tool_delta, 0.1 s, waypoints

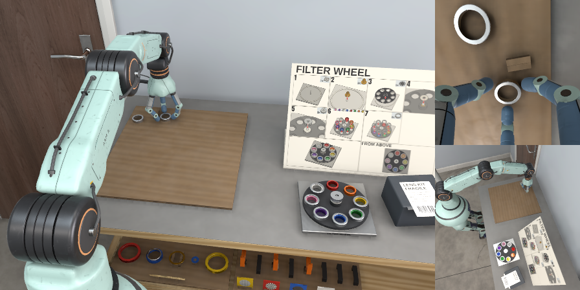R -196 802 1162, 0 100 -1, 76 0 65, 44, tips 0 -30 146, 26 15 146, -26 15 146. Base. Camera 829, -1 63 78, 100 2 0

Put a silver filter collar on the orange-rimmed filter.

R500500505501501501500t500500500i500500500m500499500 B499500500
